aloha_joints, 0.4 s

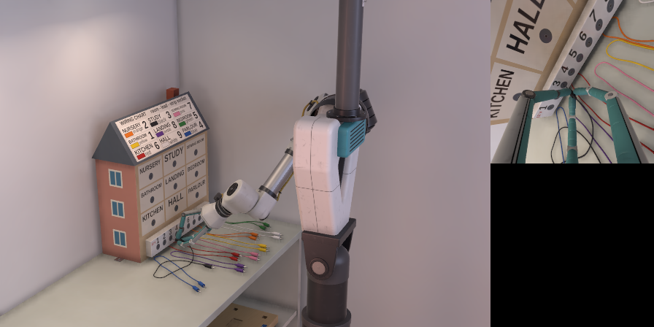R joints 66 62 -122 103 -17 -42 -62, 606 -325 37, 76 -2 -65, -65 2 -76, 7, tips 0 -10 197, 8 5 199, -9 5 199. Torso joints 523. Base. Camera -472 1439 1011, 41 -85 -33, -90 -43 -1
[1.155, 1.085, -2.128, 1.798, -0.294, -0.741, -1.077, 0.04, 0.000, -0.010, 0.197, 0.008, 0.005, 0.199, -0.009, 0.005, 0.199, 0.523, 0.000, 0.000, 0.000]

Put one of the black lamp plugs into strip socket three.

[1.168, 1.064, -2.120, 1.763, -0.264, -0.719, -1.090, 0.05, 0.000, -0.001, 0.195, -0.016, -0.002, 0.189, 0.015, -0.004, 0.189, 0.523, 0.000, 0.000, 0.000]
